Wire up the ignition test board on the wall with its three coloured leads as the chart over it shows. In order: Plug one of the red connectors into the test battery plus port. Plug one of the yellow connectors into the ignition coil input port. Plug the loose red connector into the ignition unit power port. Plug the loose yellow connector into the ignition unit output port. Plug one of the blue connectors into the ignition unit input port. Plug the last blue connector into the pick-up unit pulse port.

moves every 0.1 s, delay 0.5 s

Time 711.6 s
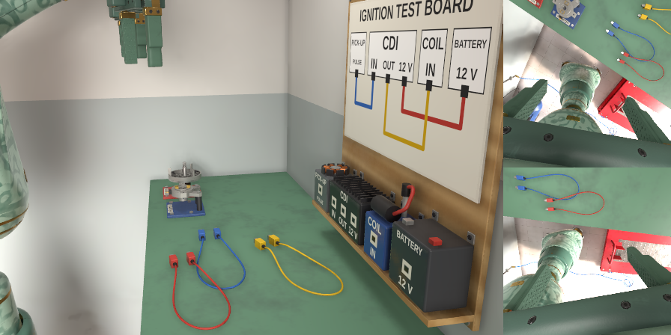C515 R456511444499600500552500414110e413445387 L431509532501600500552500415110e375462577

hold
R500502500 L500502500
R500509500e499507502 L500509500e500506500
R500518501e500516502 L500518501e501513501
R500525501e503524500 L500525501e502519503
R501525500e505525498 L501525501e503520503
R500524499e505525498 L500524500e503520503
R499520499e503524498 L499520499e503518503
R499519500e503524498 L499519499e503518503
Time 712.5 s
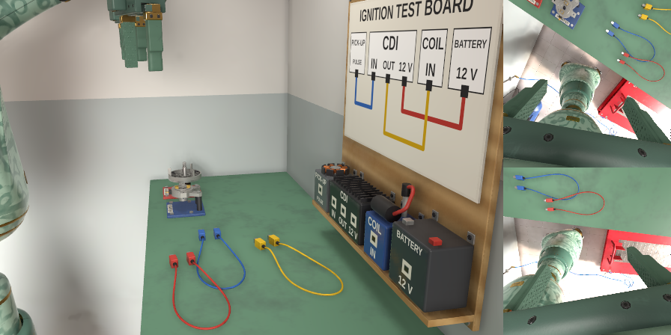C515 R456514444499600500552500414110e413446387 L431512532501600500552500415110e375463578

R499518500e504525497 L499518500e503518503
R499518500e504526496 L499518500e503517503
R499514499e503526496 L499514500e502515502
R499507499e500519498 L499506499e500509500
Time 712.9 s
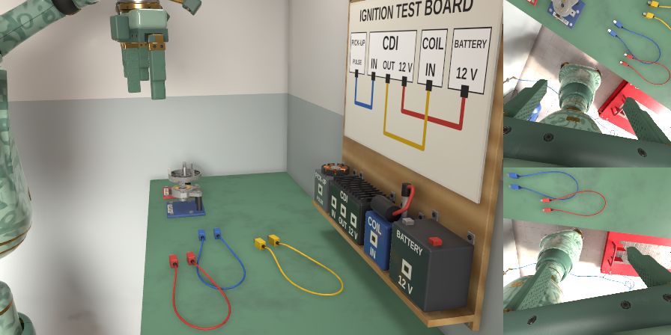C515 R456524444499600500552500414110e414456387 L431523532501600500552500415110e376472579

Re500508499 L498500499
R498499500
L499500500
hold
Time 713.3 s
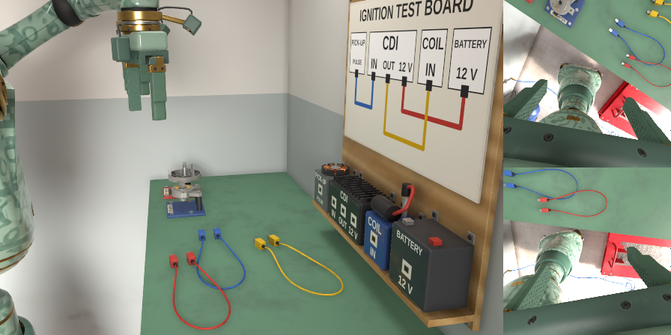C515 R456532444499600500552500414110e415467385 L431530532501600500552500415110e377479580

hold
R501501500501499500500
R504502499503497500500
R509506499506494501500e506512492
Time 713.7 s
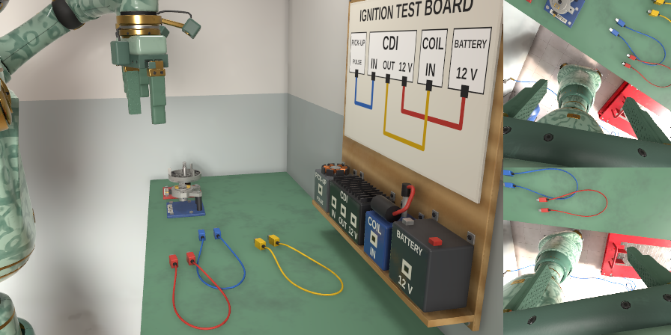C515 R456532444499600500552500414110e415472384 L431531532501600500552500415110e377481580

R515511498509491501500e509519488
R520516498512487501500e513528484
R523522499514484500500e517538481
R526529500516482499500e519545482
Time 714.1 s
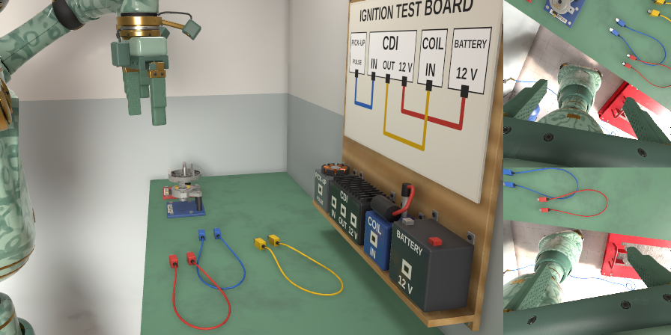C515 R456533444499600501553501415110e416472384 L431531532501600500552500415110e377481580

R527537503518479498500e520553483
R526545507519477496500e521559487
R524553513519475494500e522564493
R519559520518474493500
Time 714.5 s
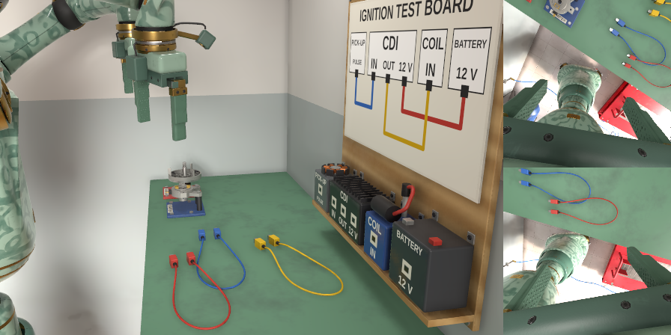C515 R463538444496599515565514425110e420480379 L431531532501600500552500415110e377481580

R513562527517474492500
R507563533517474491500e518563513
R501561538516475490500e515558518
R494557542515476489500e512554522
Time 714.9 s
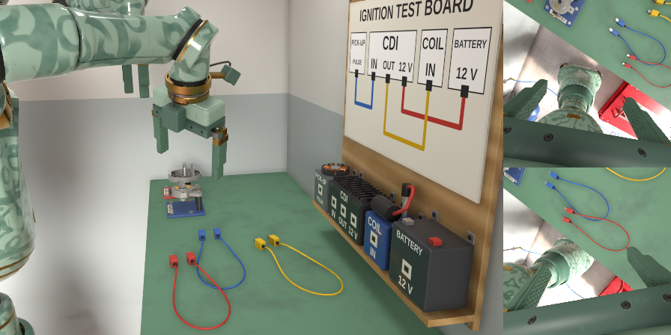C515 R474555446490592539585528455110e428502372 L431531532501600500552500415110e377481580

R489551543513478489500e509548524
R486544541511480490500e507540524
R486535536509484491500e505532522
R487526529508487492500e503524517
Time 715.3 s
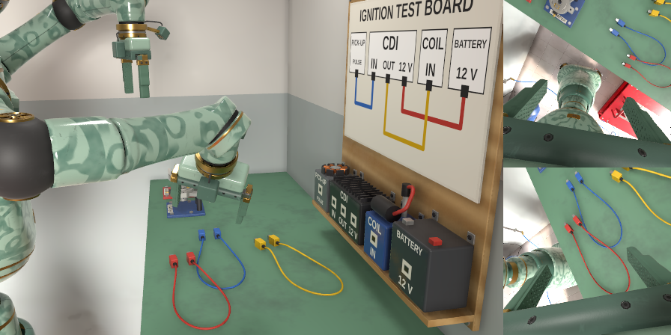C515 R478581458481581555597525498110e437530375 L431531532501600500552500415110e377481580

R490517521505491494500e502516512
R494508511503495497500
R498502504
R499500500
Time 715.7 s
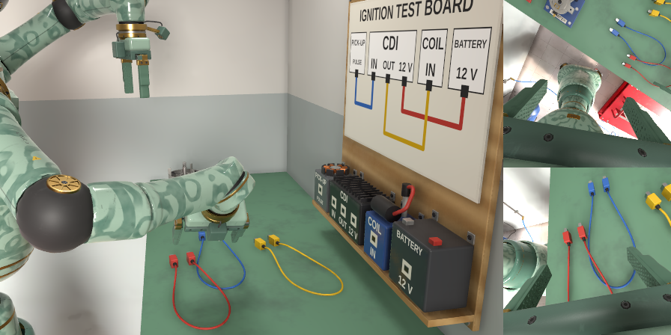C515 R474602475472573562595509531110e441551385 L431531532501600500552500415110e377481580

hold
hold
hold
hold
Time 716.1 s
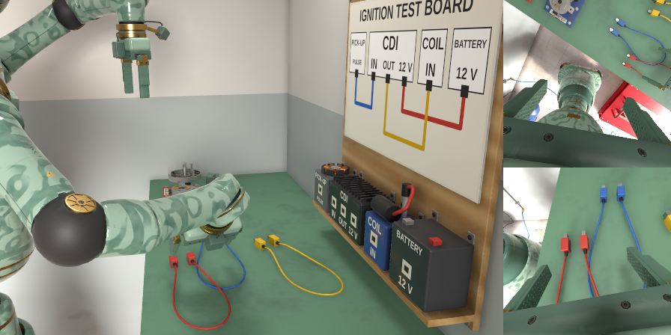C515 R470608482470571564590500543110e442558391 L431531532501600500552500415110e377481580

hold
R499499500
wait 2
R496503506500502500460
R492506512500505500460
R489508515500506500460
R490507514500506500460
R491506513500505500475
R493505511500503500500
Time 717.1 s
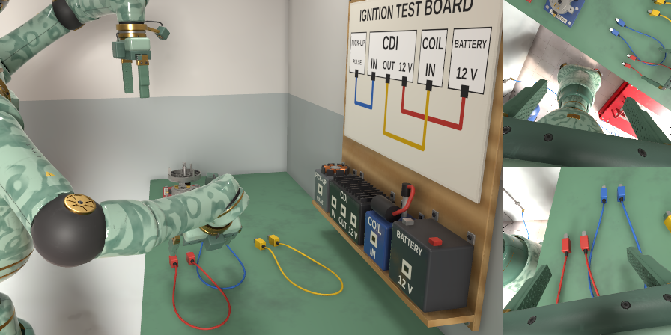C515 R470608482470571564591500542110e442559390 L431531532501600500552500415110e377481580

R495510509500502500500
R496515508
R497516508
R498515508
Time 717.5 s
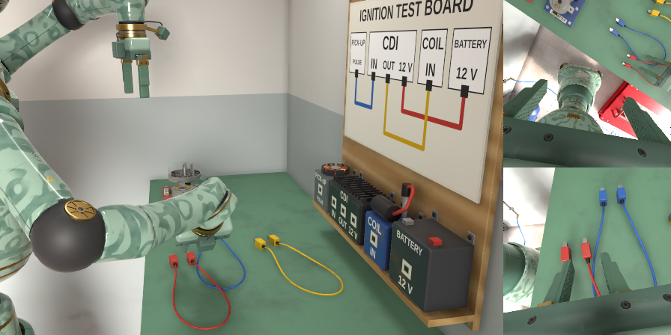C515 R466611488475571566593500536029e441561391 L431531532501600500552500415110e377481580

R498512506
R498508504
R499504502
hold
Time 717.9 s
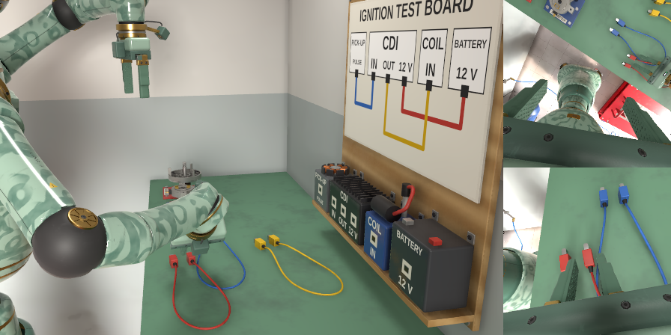C515 R464615492477571567595500532028e440565393 L431531532501600500552500415110e377481580

R499500500
R499499500500500500472
hold
hold
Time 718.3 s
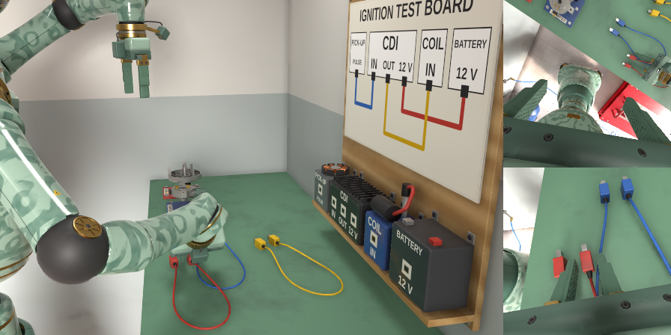C515 R463620495477571567595500532028e440568396 L431531532501600500552500415110e377481580

hold
hold
hold
R500488500500501499500
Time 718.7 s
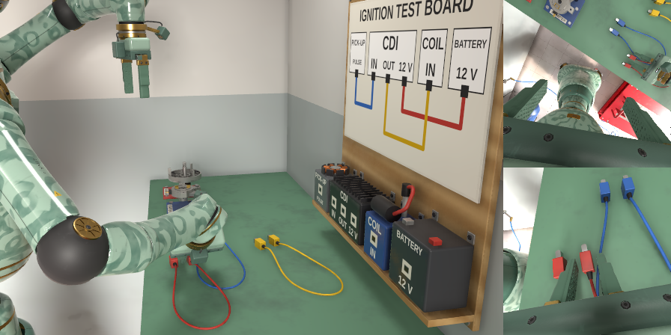C515 R463621495477571567595500532027e440568396 L431531532501600500552500415110e377481580

R502476499500502498500
R507471496501506494500
R513473494503511490500
R518478491504514487500
R521483488503514487500
R524487486502514487500
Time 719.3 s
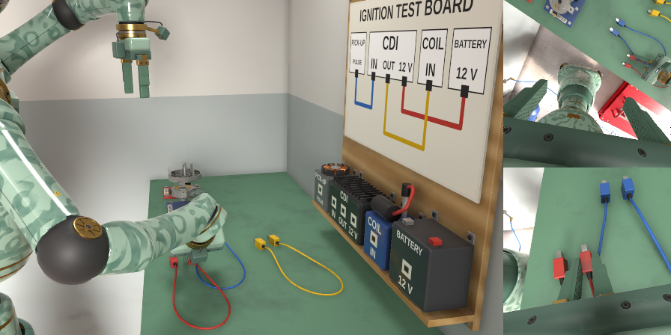C515 R463619495477571567595500532015e440568396 L431531532501600500552500415110e377481580

R526490485501514486500
R526492484500514486500
R526493483500515486500
R526494482499515487500
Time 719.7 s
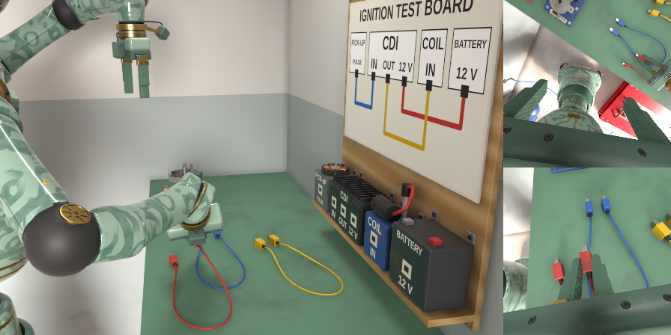C515 R468608493496570571597487518015e439561389 L431531532501600500552500415110e377481580

R526495482498515487500
R527496482497515486500e485519500
R526496481497515486500e484523503
R526496480496515487500e485524506
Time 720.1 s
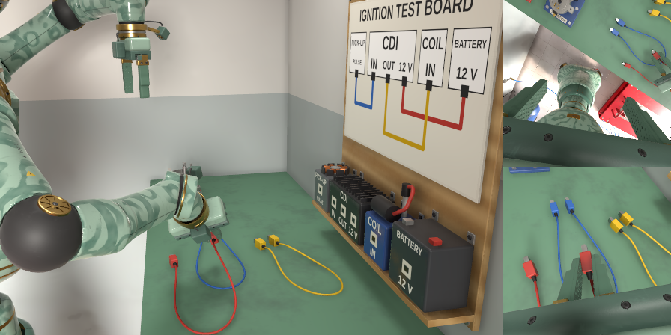C515 R479604486524567570595468498015e436556383 L431531532501600500552500415110e377481580

R526495480495515487500
R526495480494515487500
R525496480494515488500
R525496480493516488500
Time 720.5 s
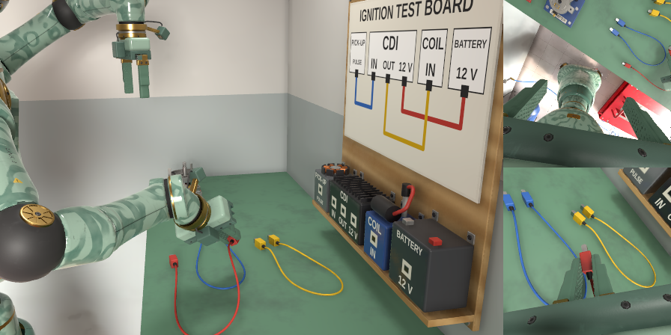C515 R490602479550561561585450480015e431560381 L431531532501600500552500415110e377481580

R525496479492516488500
R524495479492516489500
R523495479491515490500
R523495479491515490500
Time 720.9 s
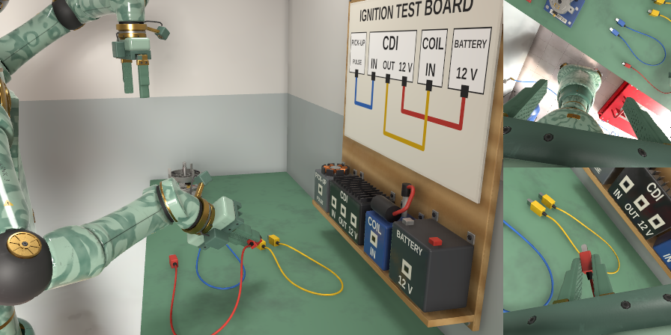C515 R501600471572553545569435468015e426569383 L431531532501600500552500415110e377481580

R523495479490515490500
R522495480490515491500
R522495480489515492500
R521495479489515492500
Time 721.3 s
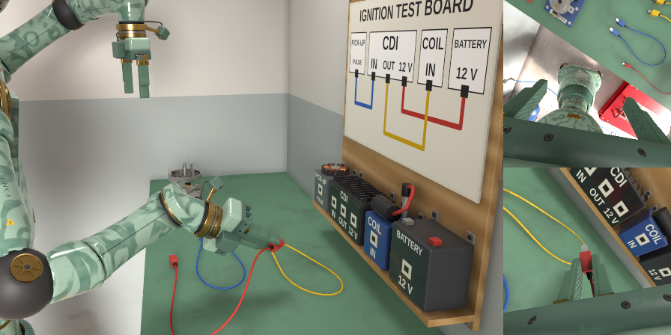C515 R512598463587543523549421463015e423578390 L431531532501600500552500415110e377481580

R521495479488516492500
R521495479488516493500
R521495480488515494500
R520495480488515495500e517497522
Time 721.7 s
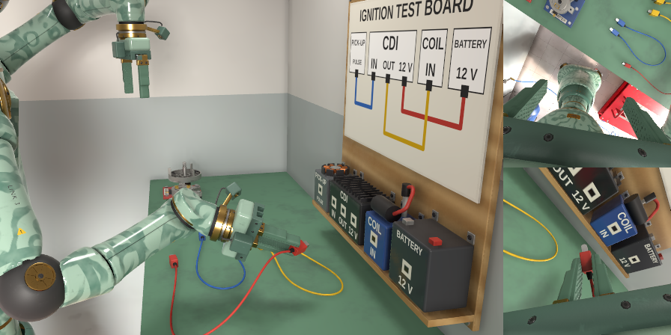C515 R522595454595531499529411466015e424584399 L431531532501600500552500415110e377481580

R520495481487515496500
R519495481488514497500
R518495482489513497500
R515496486492509499500
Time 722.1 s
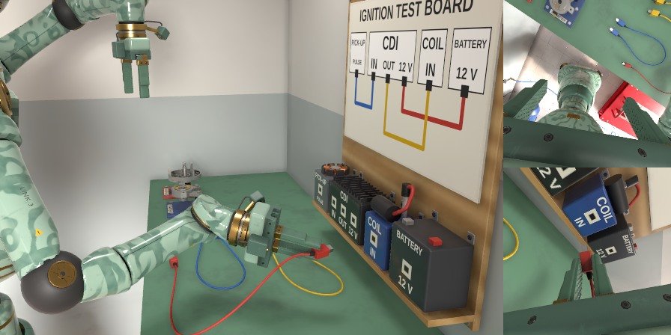C515 R531593446595518474512404476015e427586409 L431531532501600500552500415110e377481580

R511497490496504500500
R506499494
R502499498500501500500
hold
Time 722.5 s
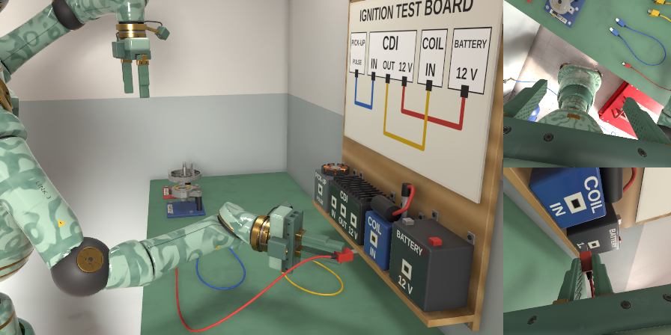C515 R540591437588505453502400493015e435585418 L431531532501600500552500415110e377481580

R499499501500500500500
R499500500
R500500498
R504500492
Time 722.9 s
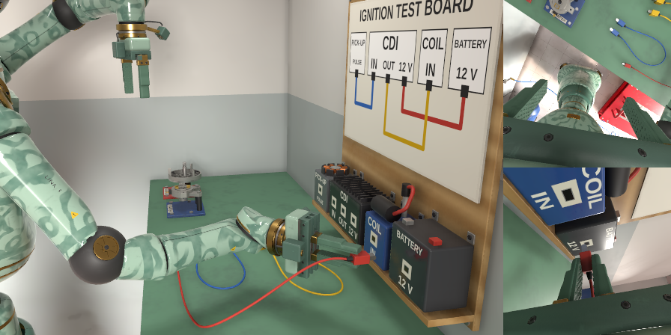C515 R545590433584500446500400500015e439582422 L431531532501600500552500415110e377481580

R508499485
R511499479
R511500478
R510500481
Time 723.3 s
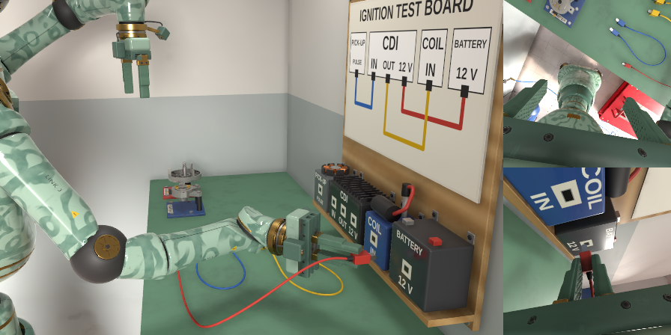C515 R545590433584500446500400500015e439582423 L431531532501600500552500415110e377481580

R510499485
R509499491
R507499496
R504499499
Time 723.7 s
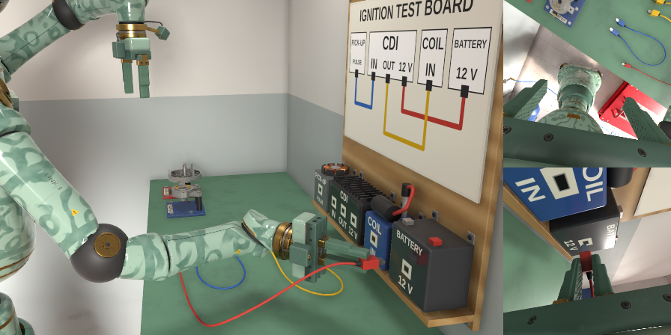C515 R548590428584500445500400500015e440581420 L431531532501600500552500415110e377481580

hold
hold
hold
R500500500
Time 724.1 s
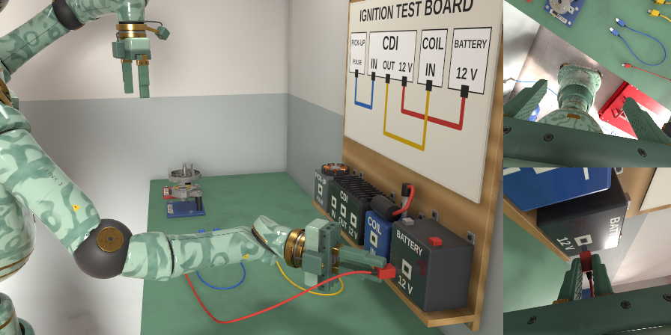C515 R553590421584500446500400500015e443578419 L431531532501600500552500415110e377481580

R501500501
R502500501
R504500501
R505499501
R506499501
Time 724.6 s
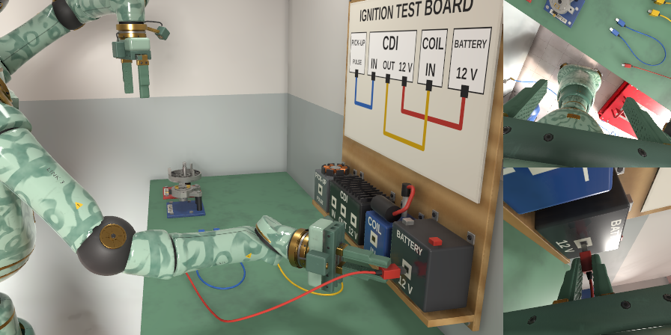C515 R554590421584500446500400500015e444577419 L431531532501600500552500415110e377481580

R507500501
R507500501
R507500501
R509500501
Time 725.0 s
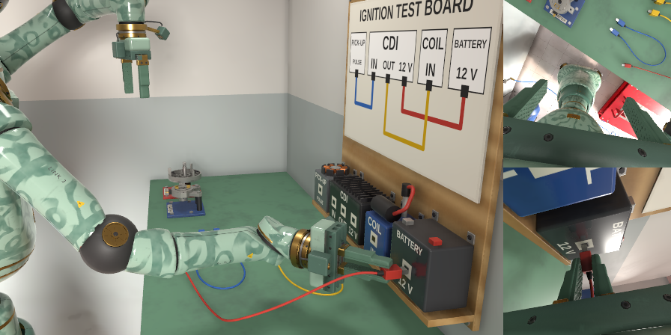C515 R555591421584500446500400500015e444577421 L431531532501600500552500415110e377481580

R510500501
R510500501
R501501500500500500500
R501501499500499500500
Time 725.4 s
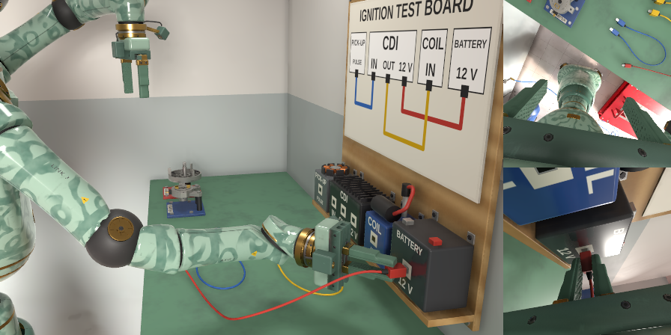C515 R556590422584500445500400500015e446576423 L431531532501600500552500415110e377481580

hold
hold
hold
hold
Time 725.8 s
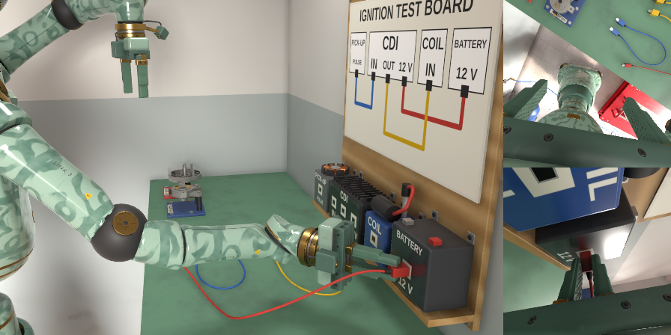C515 R558590422583500444500400501015e448574425 L430531532501600500552499415110e377481580

R500500500
R498500499
R498500499501499500500
hold
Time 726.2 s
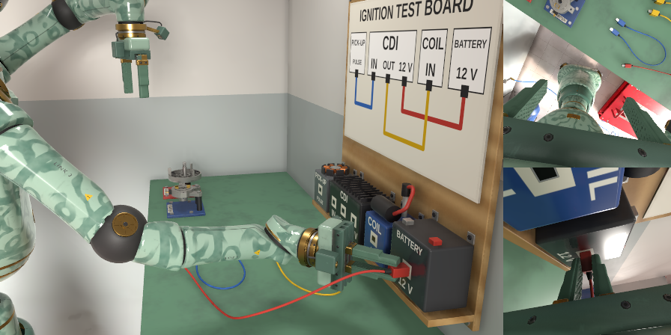C515 R558590422583499445500400501015e447575425 L431531532501600500552500415110e377481580

R498500500
hold
hold
R499499500
hold
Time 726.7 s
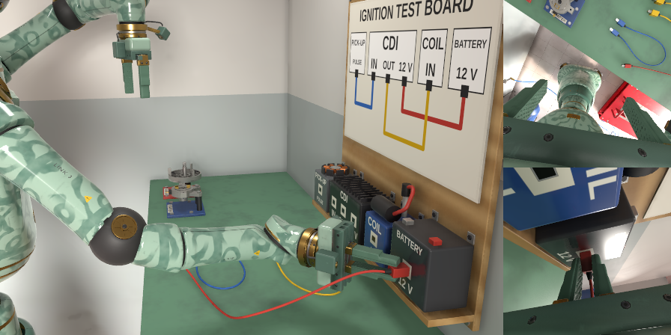C515 R558590422584500446500400500015e447575423 L431531532501600500552500415110e377481580

hold
hold
R499499499500500500513
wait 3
R496500503
R486500509
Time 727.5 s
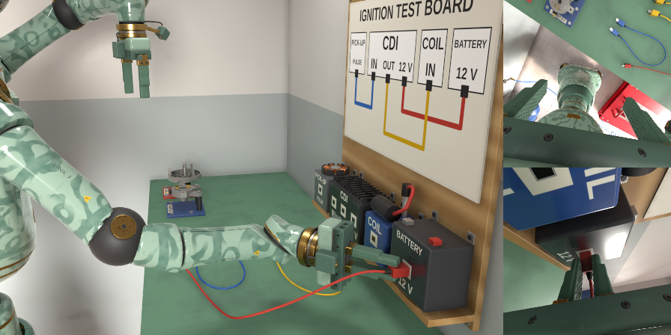C515 R558590422584500446500400500015e447575423 L431531532501600500552500415110e377481580

R478501514502497501500
R477501518506492502500
R480501521510488503500
R483502523512486503500
R484502524512486504500
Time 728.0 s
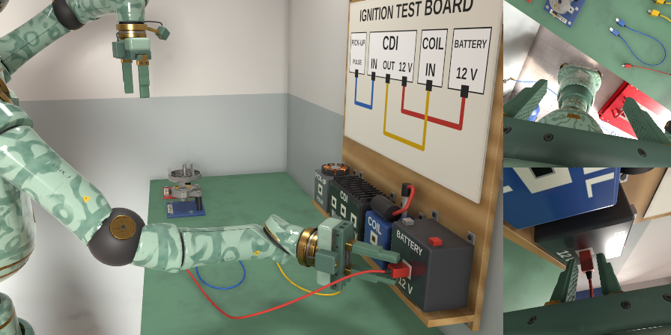C515 R557590422584500446500400500028e446575423 L431531532501600500552500415110e377481580

R484502526511485505500
R485502526511485506500
R486502526510485507500e494494480
R486502527510485508500e497492481
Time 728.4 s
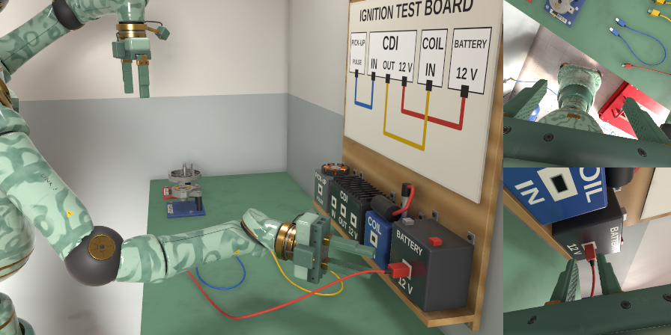C515 R548591430589507454503400492028e439581416 L431531532501600500552500415110e377481580

R486502527509485508500
R486502528509485509500
R486502528509485509500
R485503528508485510500
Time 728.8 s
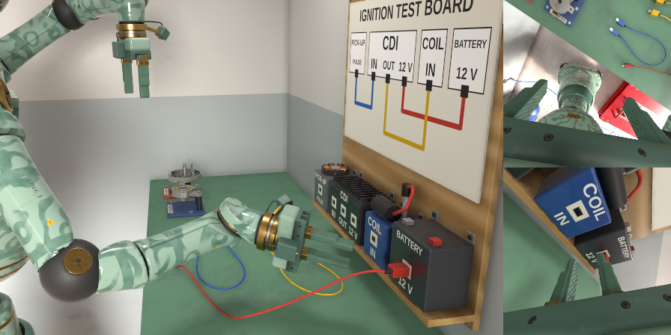C515 R542592440595520476514404477028e433582408 L431531532501600500552500415110e377481580

R485503528507485510500
R485501527507485511500
R485501527506485512500
R484502527505484512500
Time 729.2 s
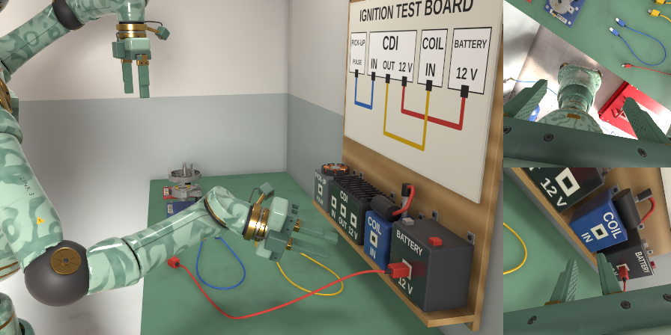C515 R536593451595532499531410469028e432579401 L431531532501600500552500415110e377481580

R484502527505484512500
R483502526504485512500
R483501525503485512500
R483501525503485513500
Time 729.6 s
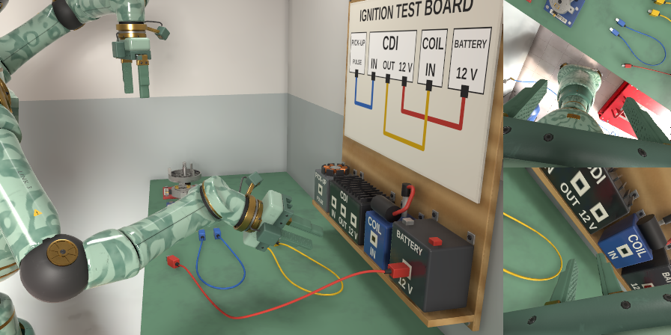C515 R529595463587545522550419468028e434574396 L431531532501600500552500415110e377481580

R483501524502485513500
R483501524501485512500
R483501523500486512500
R484501522500488511500
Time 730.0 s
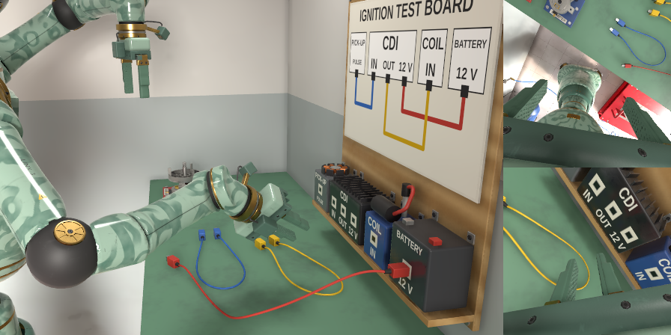C515 R522596474571556543569431476028e438567394 L431531532501600500552500415110e377481580

R488500517500491507500
R492500512500495504500
hold
hold
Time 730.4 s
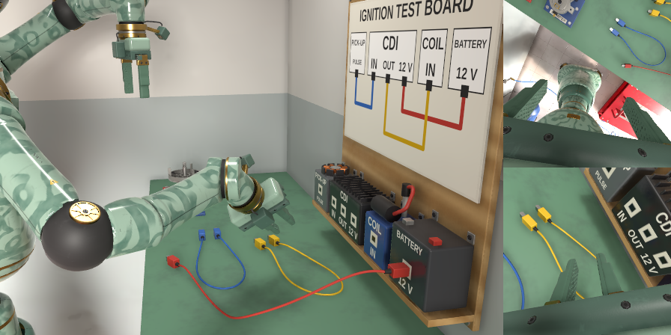C515 R515597484550566557583445491028e444562395 L431531532501600500552500415110e377481580

hold
B501499500
R499499500 B505493500
B510484500
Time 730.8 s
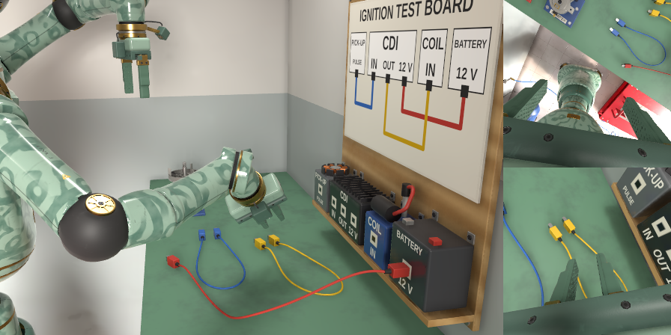C515 R510597491534570562589455502028e447561400 L431531532501600500552500415110e377481580

B516475501
B520470500
B521468500
B520468500
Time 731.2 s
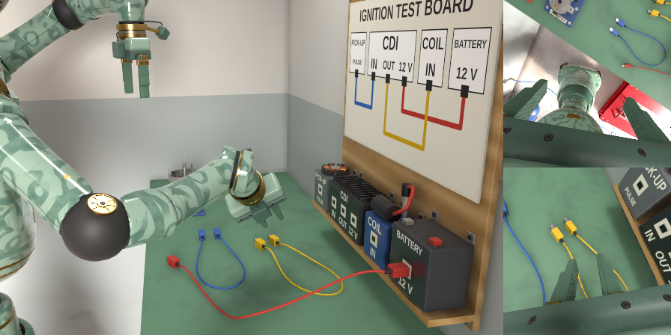C515 R510597492534571562589455502028e447561400 L431531532501600500552500415110e378481580

B518471501
B514479500
B508487500
hold
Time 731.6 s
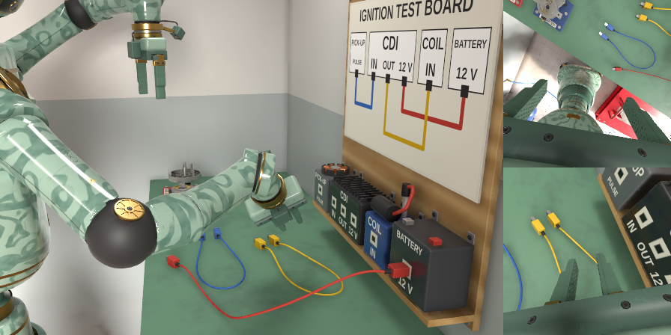C515 R522597486534571562589455502028e457561395 L443531526501600500552500415110e387481576

hold
hold
hold
hold
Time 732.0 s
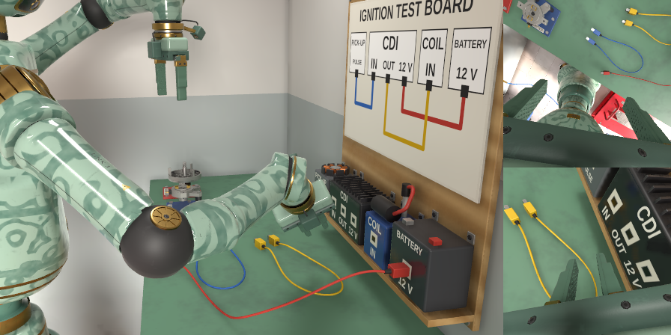C515 R533597480534571562589455502028e470561389 L455531521500600500552500415110e400481570

hold
hold
R493503508499495504500
R486507515499490508500
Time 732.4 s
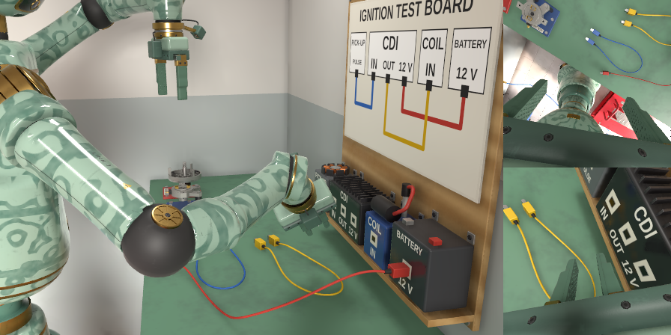C515 R533597480534571562589455503028e471561388 L454531521501600500552500415110e401481569

R482508520498488510500
R481508520497487510500
R481508521497486511500
R481508520496486511500
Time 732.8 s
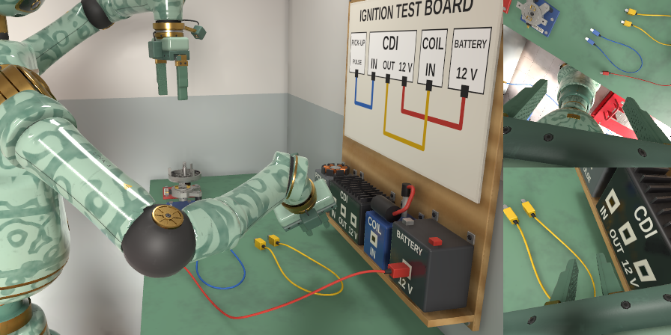C515 R533597481533571562589455503028e471561388 L454531521501600500552500415110e401481569

R481508519496486510500
R481507519495486509500
R482507519495487509500
R482507518494487509500
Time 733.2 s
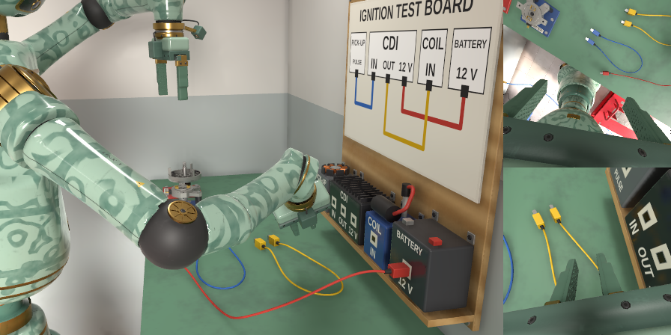C515 R526601489511576564593469521028e474562395 L454531521501600500552500415110e401481569

R482507517494487509500
R484506516494488508500
R488505513496492505500
R491504510498496502500
